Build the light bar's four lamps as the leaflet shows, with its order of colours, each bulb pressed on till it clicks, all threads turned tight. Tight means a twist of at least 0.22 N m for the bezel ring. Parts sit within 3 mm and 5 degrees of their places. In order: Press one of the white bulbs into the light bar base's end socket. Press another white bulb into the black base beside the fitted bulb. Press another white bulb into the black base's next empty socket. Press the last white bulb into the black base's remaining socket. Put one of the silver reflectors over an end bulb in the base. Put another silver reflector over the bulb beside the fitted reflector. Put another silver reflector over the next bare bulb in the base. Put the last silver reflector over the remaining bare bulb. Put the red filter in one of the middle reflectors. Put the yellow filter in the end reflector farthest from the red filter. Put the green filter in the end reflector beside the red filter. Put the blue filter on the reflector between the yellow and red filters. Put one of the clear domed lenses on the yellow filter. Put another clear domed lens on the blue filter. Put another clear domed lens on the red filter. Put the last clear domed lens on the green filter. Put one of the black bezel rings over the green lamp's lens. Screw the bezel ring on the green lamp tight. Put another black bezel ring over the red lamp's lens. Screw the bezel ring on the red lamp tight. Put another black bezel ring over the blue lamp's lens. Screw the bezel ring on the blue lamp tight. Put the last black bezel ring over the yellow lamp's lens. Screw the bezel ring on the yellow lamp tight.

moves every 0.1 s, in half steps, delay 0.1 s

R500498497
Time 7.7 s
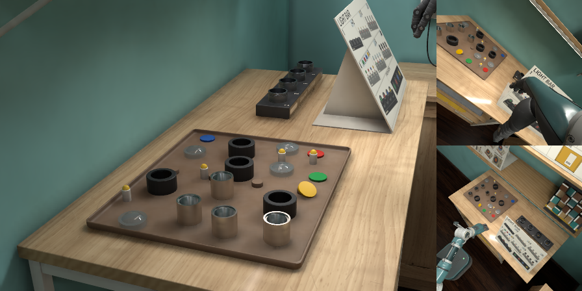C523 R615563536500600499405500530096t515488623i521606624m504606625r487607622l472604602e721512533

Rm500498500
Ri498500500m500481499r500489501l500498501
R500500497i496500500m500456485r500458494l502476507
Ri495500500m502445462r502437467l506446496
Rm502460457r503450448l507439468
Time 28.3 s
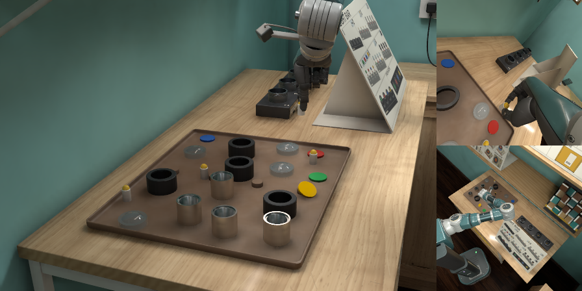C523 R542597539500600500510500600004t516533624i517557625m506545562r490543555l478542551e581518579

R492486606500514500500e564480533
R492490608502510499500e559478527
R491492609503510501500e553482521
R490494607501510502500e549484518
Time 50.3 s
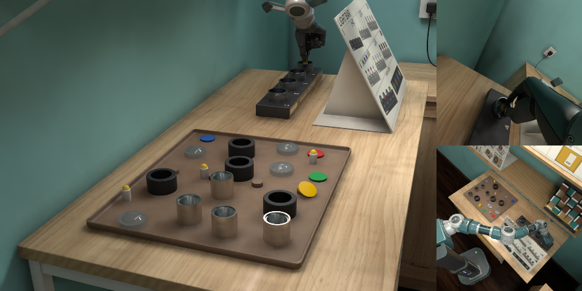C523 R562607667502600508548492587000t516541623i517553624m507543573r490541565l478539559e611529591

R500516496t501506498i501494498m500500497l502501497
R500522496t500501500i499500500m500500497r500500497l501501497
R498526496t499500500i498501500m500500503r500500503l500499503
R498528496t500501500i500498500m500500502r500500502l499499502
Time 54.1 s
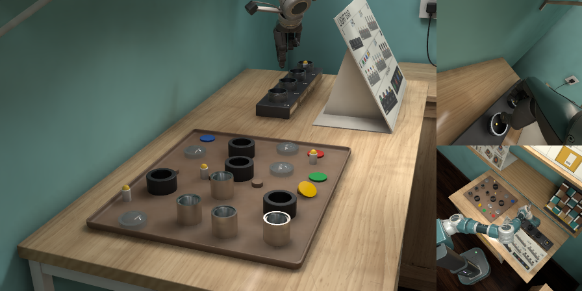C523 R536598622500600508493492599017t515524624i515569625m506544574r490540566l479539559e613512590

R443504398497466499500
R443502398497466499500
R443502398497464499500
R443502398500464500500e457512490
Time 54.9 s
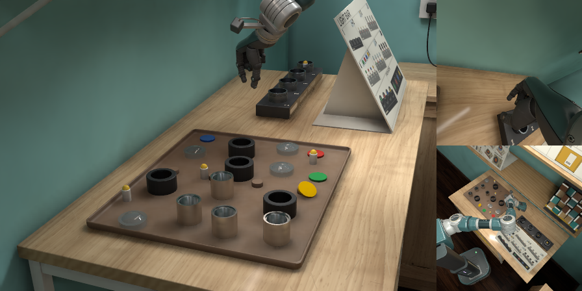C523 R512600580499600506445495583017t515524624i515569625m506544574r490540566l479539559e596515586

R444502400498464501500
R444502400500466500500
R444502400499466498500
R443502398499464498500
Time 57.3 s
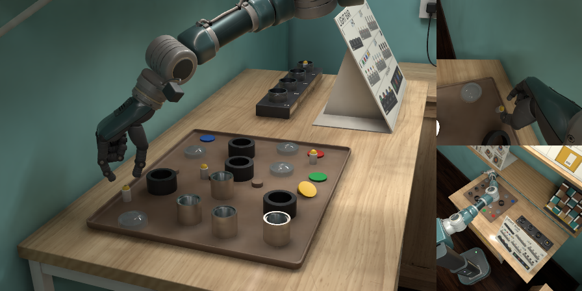C523 R453611480500600500404500472017t515524624i515569625m506544574r490540566l479539559e545537529

hold
hold
R508498503
hold
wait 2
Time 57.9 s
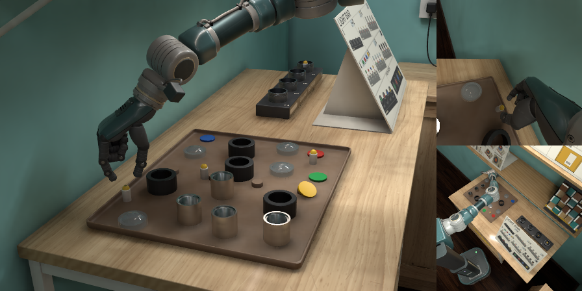C523 R454611480500600500404500472017t515524624i515569625m506544574r490540566l479539559e545537530

R503508501
R502518504
R502524504
R503524501
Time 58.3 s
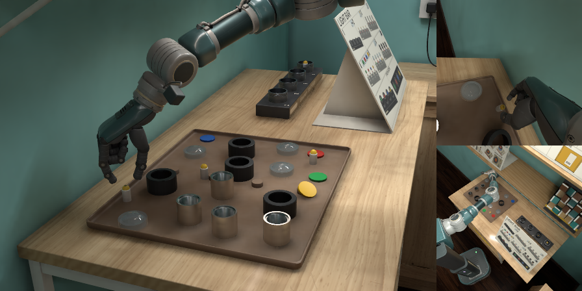C523 R453614481500600500404500472017t515524624i515569625m506544574r490540566l479539559e545539529

R504520498
R504516500
hold
R506500499
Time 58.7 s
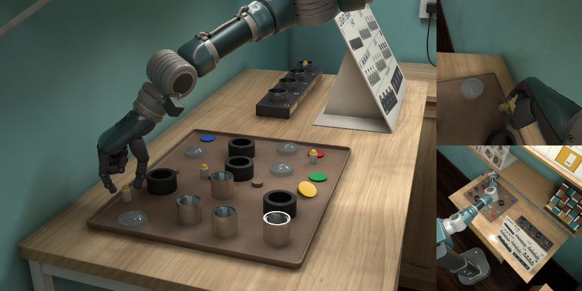C523 R453618481500600500404500472017t515524624i515569625m506544574r490540566l479539559e545541527

hold
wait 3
Rt500506500i500495500
hold
Rt500506500i500495500
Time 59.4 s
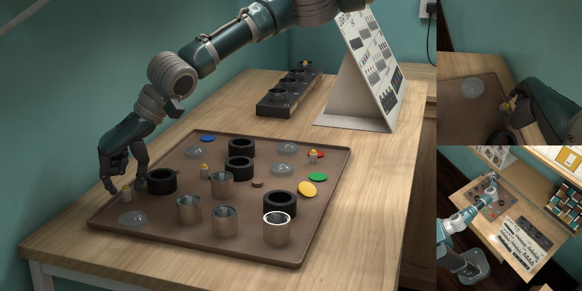C523 R453618481500600500404500472013t515527624i515567626m506543574r490540566l479539559e545541527

Rt500505500i500495500
Rt500504500i500495500
Rt500504500i500494500
Rt500500499
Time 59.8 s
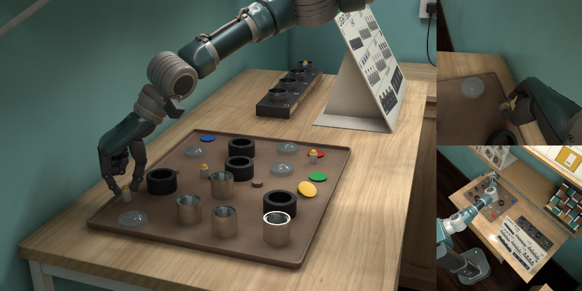C523 R453618481500600500404500472005t515532625i515561626m506543574r490540566l479539559e545540527

Rt501505498i501494498
Rt501511496i502490496m500500497r500500498l500501498
Rt501516495i502488495r500500497l501500497
Rm500500497r500500497l501500497
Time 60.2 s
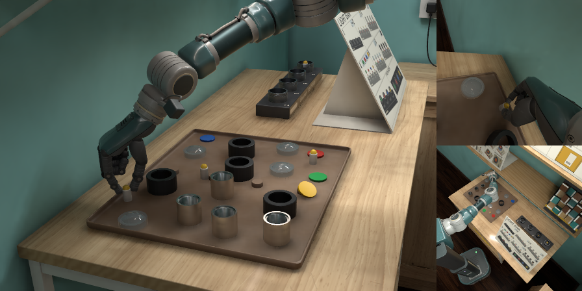C523 R453618481500600500404500472003t515533624i516559625m506544572r490540565l479539558e545541527

Rt502515496i502488496m500500497r500500497l501500497
Ri502487495m500500497r500500497
Rm500500497r500500497l500500498
Rt502515495i502486495m500500497r500500497l500500498
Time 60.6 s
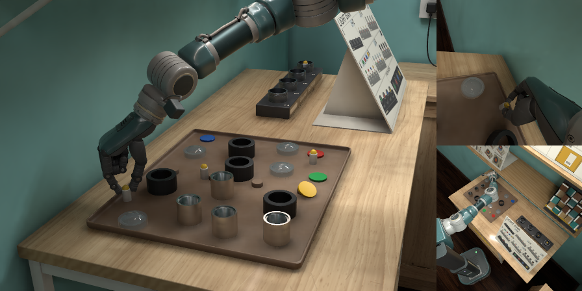C523 R453618481500600500404500472003t515534624i516559625m506544569r490540561l479539555e545541527

R506488504500504500500m500500497l500501498
R508472509500508500500m500500497r500501498l500501498
R515460530498518501500m500500497
R529460562500530500500
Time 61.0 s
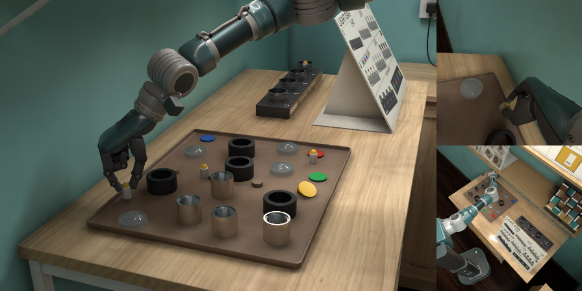C523 R454615482500600500403500476003t515534624i516559625m506544565r490540558l479540552e545538531

R538466588500536500500m500501498r500501499l500501499
R544474601500538500500
R545482605500538500500
R545488605500538500500r499501499l500501499
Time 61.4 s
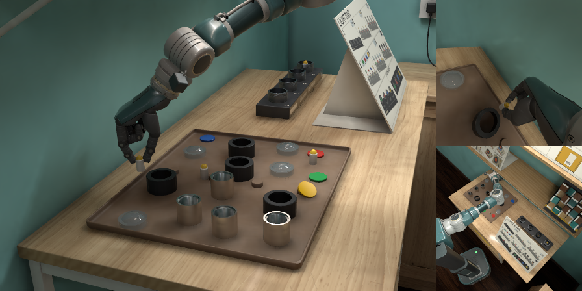C523 R461609500499600500400500501003t515534624i516559625m506545563r491541557l478541551e552532548

R547490604500540500500
R547490604500540500500
R550490605502538499500r500502499
R550490605501538497500
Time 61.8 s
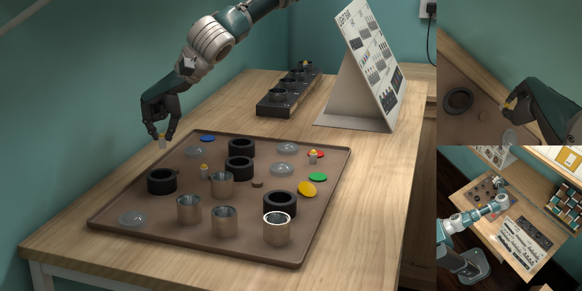C523 R470607522499600500404499529003t515534624i516559625m506545563r490542556l478542551e560527561

R554490603499538498500e540484548
R555490601500538500500e544488546
R555488601500538500500
R556490600500538500500
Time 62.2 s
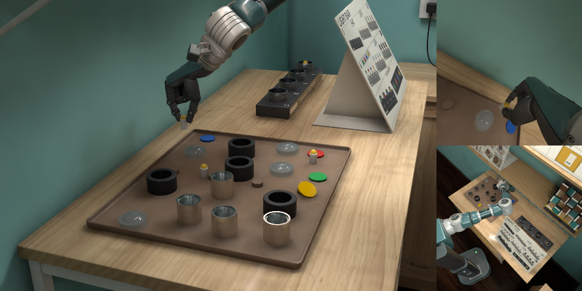C523 R480605544499600500416499554003t515534624i516559625m506545563r490543555l478542550e570523571

R558490599502538499500
R559490596501538497500
R559490596499538498500e543488529
R562490597500538500500e545490528
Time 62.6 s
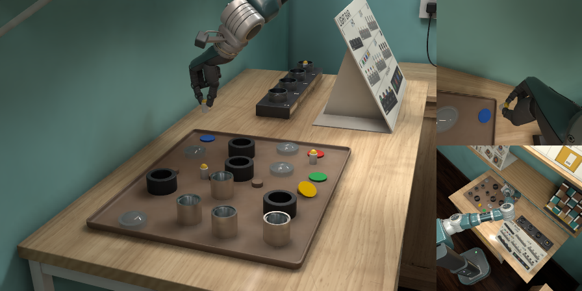C523 R492603564500600500434500575003t515534624i516559625m506545563r490543555l478542550e580519578

R563490595500540500500e543488525
R567490593500540500500e542484521
R566490591500538500500e541486519
R568490591502538499500e540488517
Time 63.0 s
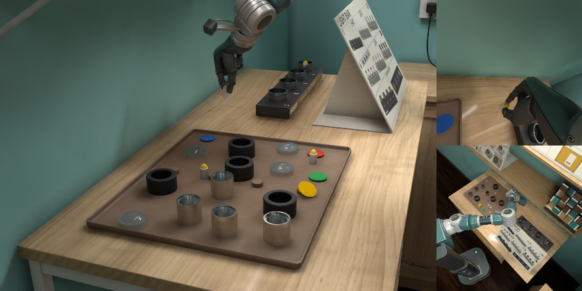C523 R505601585499600500458500591003t515534624i516559625m506545563r490543555l478542550e590515584

R569490590501538497500e539490516
R569490588499538498500e537496515
R571490587500538500500
R572490586500538500500
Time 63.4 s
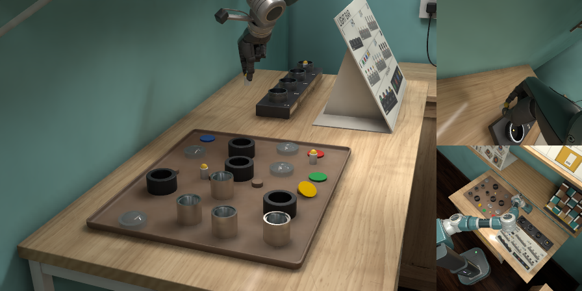C523 R519599604500600500484500599003t515534624i516559625m506545563r490543555l478542550e600513587

R574490586502538499500
R575490583502540499500
R575492583502538499500
R575492583500538500500
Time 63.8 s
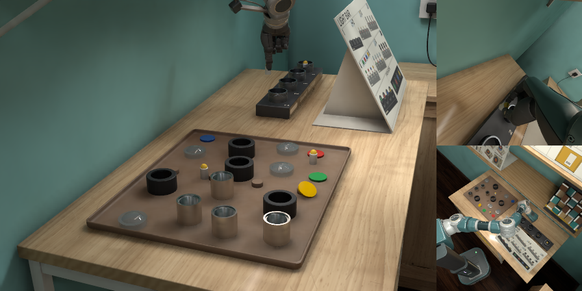C523 R534598622499600500512500599003t515534624i516559625m506545563r490543555l478542550e608511589

R576496580499538498500
R575502577499540498500e516522506
R562514562502534499500
R543524544502526499500
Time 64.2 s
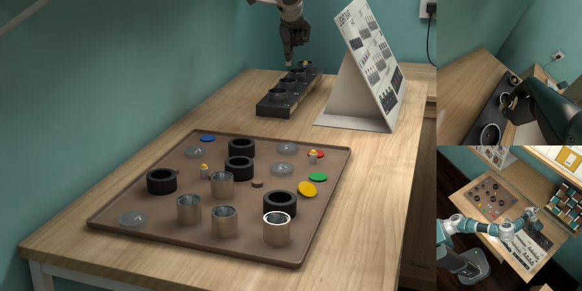C523 R550598639500600500539500592003t515534624i516559625m506545563r490543555l478542550e613514591

R523522523502516499500
R509512505500508500500
R503502497
hold
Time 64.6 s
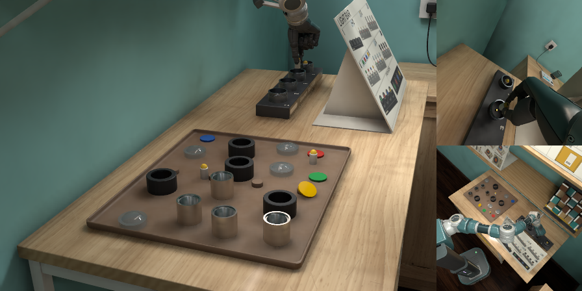C523 R554602644500600500548500588003t515534624i516559625m506545563r490543555l478542550e612517591

hold
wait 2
R498498494
R498498494
hold
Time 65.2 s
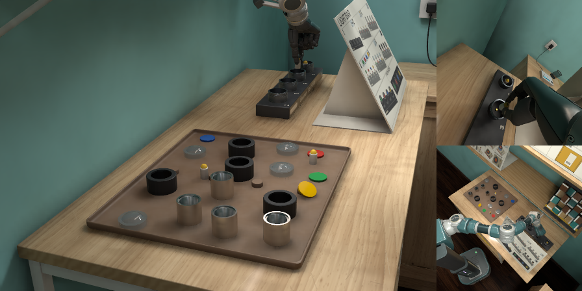C523 R554602644500600500548500588003t515534624i516559625m506545563r490543555l478542550e612517591

hold
R497510493508500499500
R495520489516500497500
R495524489
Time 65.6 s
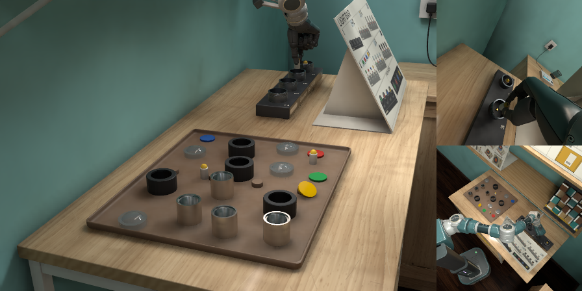C523 R553603644500600503548497588003t515534624i516559625m506545563r490543555l478542550e610517590

R499518494
R503514497
R503510497
R504508498
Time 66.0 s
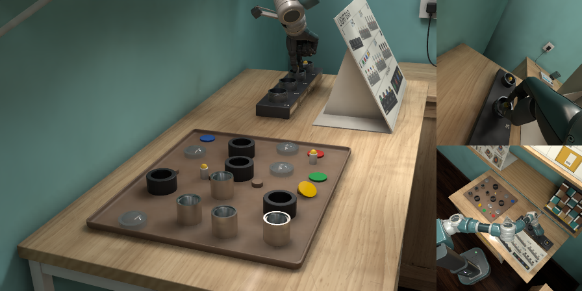C523 R553607643501600507548493587003t515534624i516559625m506545563r490543555l478542550e609519590

R504508498
R503508497
R500506496
hold
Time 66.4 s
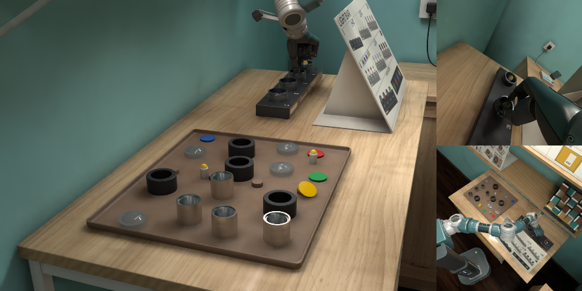C523 R553609644501600507548493587003t515534624i516559625m506545563r490543555l478542550e608520590

hold
hold
R500502496t503522491i504477490r500500501l500500501
R500504496t505531486i506469484
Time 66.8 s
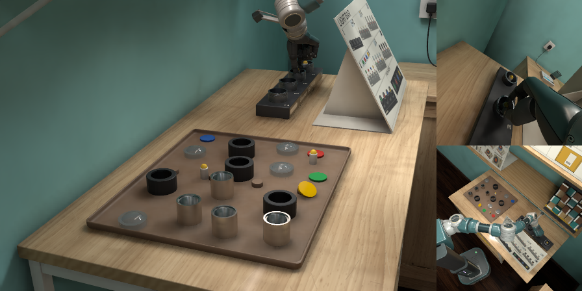C523 R553609644501600507548493587003t515535624i516559625m506545563r490543555l478542550e608520590

R500508496t505531485i505468483
R500512496t506531486i503466482
R500520496t507530486r500500499
R500526496i506467483
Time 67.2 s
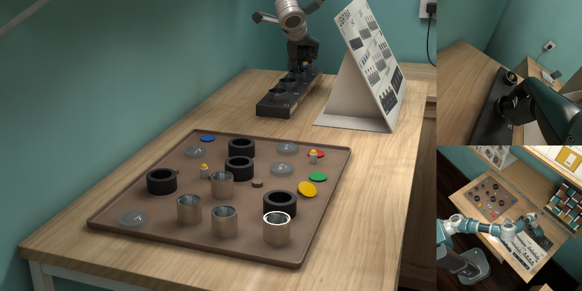C523 R553610644501600507548493587001t513537623i516560625m506545563r490543556l478542551e608521590

Rt506531485
hold
R499514494
R499506494
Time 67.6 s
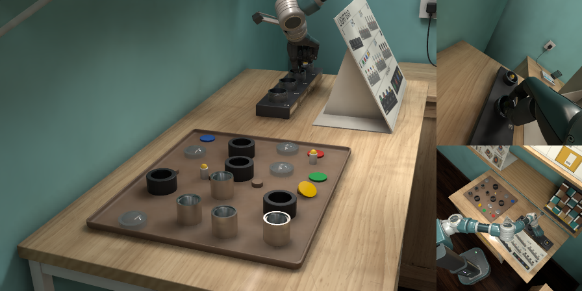C523 R553610644501600507548493587000t513537623i516560625m506545563r490543556l478542551e607521590

R499496494
R499490494
R502488495
R502490495
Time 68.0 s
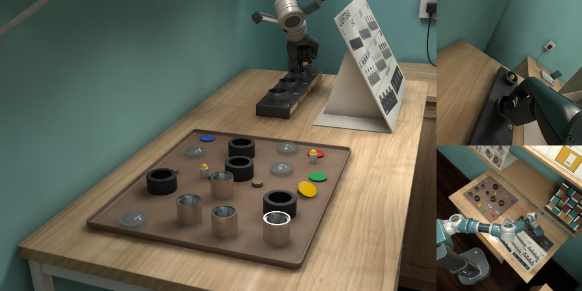C523 R553610644501600507548494587001t512537623i516560626m506545563r490543556l478542551e608520590

hold
hold
R500494496502500499500t503516494i503482493
R500498496t499500500i500499500
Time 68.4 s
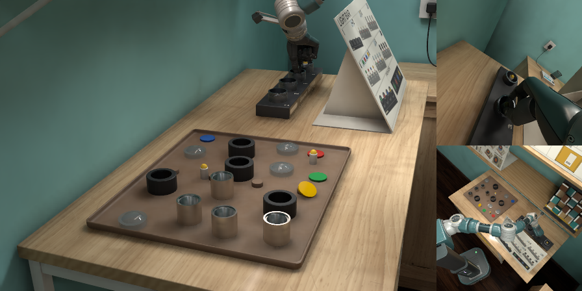C523 R553610644501600507548493587001t513536623i516560626m506545563r490543556l478542551e608520590

R500500496t500499500i500501500
Rt500498500i500501500
R502498495t500497500i500502500
R502492495t500496500i499503500
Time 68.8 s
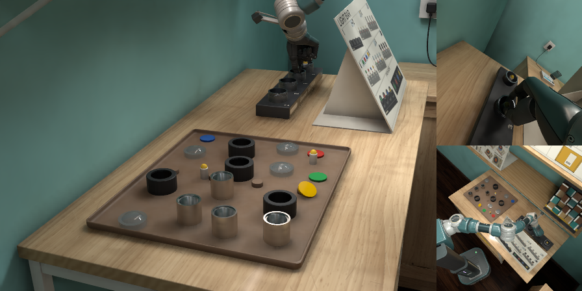C523 R553610644501600507548493587002t513536623i516561626m506545563r490543556l478542551e608520590

R499474492500498500500t501487500i499509499m500498503r500498504l501498502
R495458483500496500500t502484501i499512499m500499504l500499503
R485460454500488500500t503484501i500509499m500499507r500498507l501498505
R472476429500478500500t501496501i500501500l500499503
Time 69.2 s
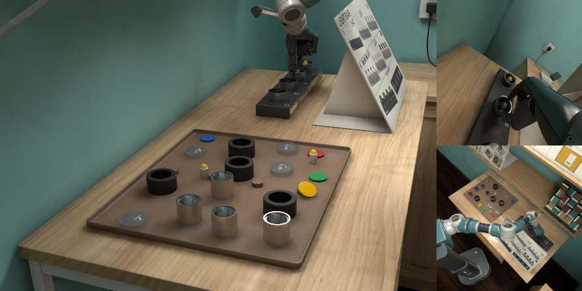C523 R552604640501600507544493589021t515522624i515572625m506544567r490541560l478540555e610516590

R459488411500474500500t500502501m500500506r500500504l500500502
R454494400499474498500i500497501m500500504r500500502l500500502
R452498394499474498500m500500502r500500502
R452498394497474499500m500500502
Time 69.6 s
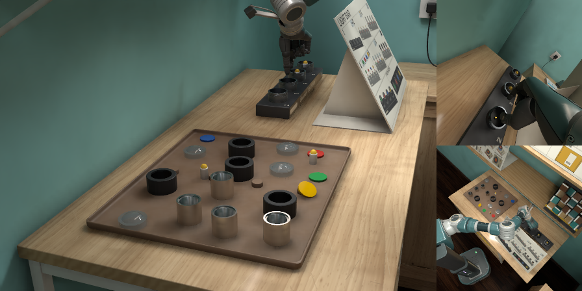C523 R543602620501600507527493596018t515524625i515570626m506543573r490541565l478540558e607511589

R452498394498474501500r500500501l501500501e469508494
R454498394498474501500
R454500394497472499500l500500501
R452500394499472498500
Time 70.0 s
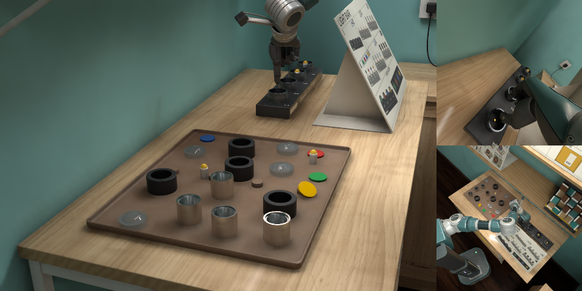C523 R533602598500600505508495600017t515524625i515570626m506543574r490541566l479540559e601512587

R452500394499474498500l500499501
R452498394498474501500
R454498394498474501500e447520479
R454498394497474499500e444526476
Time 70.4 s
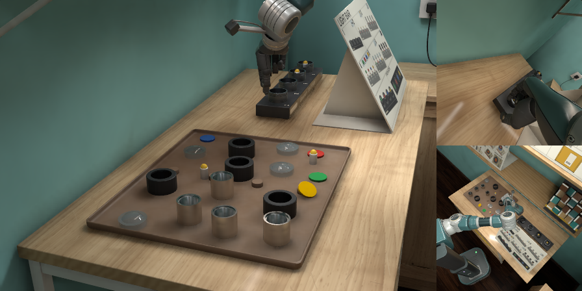C523 R523602577499600505489495599017t515524625i515570626m506543574r490541566l479539560e591514584

R452498394497474499500e442526473
R452498394498474501500e440520467
R455500395500474500500e442524466
R455500395499474498500
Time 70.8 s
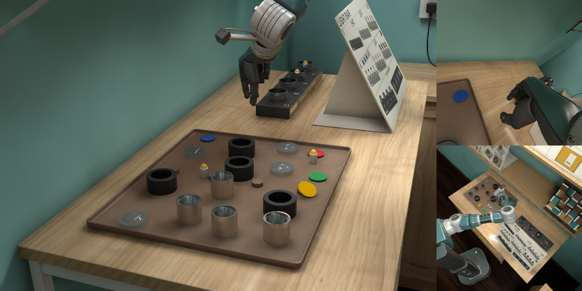C523 R513602555499600503470496595017t515524625i515570626m506543574r490540566l479539560e579519578

R455498395497472499500
R455498395498472501500
R455498395498474501500
R453500396498474501500
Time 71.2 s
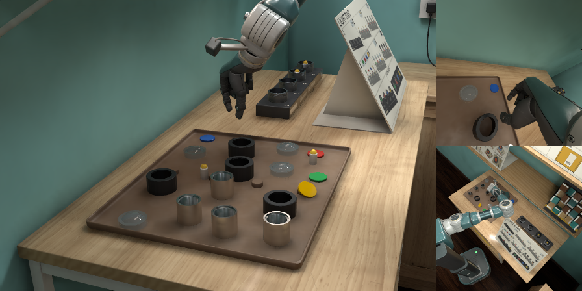C523 R503602533499600502452498588017t515524625i515570626m506543574r490540566l479539560e567524568

R453504396498474501500
R455508397497474499500
R457514401497474499500
R462522412498474501500
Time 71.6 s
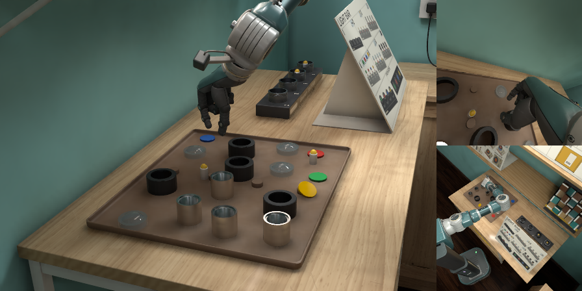C523 R493604512500600501437500577017t515524625i515570626m506543574r490540566l479539560e556529556

R474530435498478501500
R486534463500484500500
R495522485
hold
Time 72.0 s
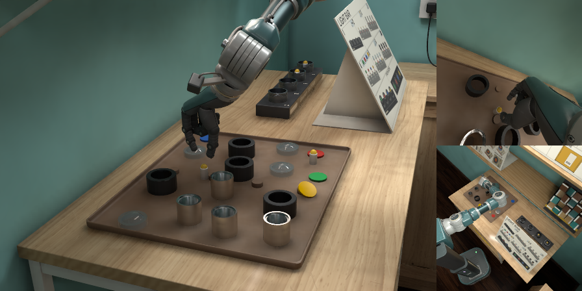C523 R488611502501600501428500569017t515524625i515570626m506543574r490540566l479539560e552532548

R503498501499500503500
hold
hold
hold
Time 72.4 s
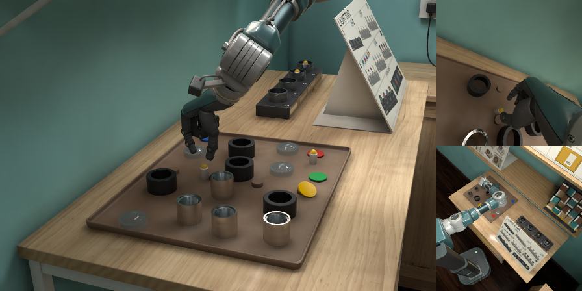C523 R488611502500600500428500569017t515524625i515570626m506543574r490540566l479539560e552532548

hold
R505498502
R506498504
hold
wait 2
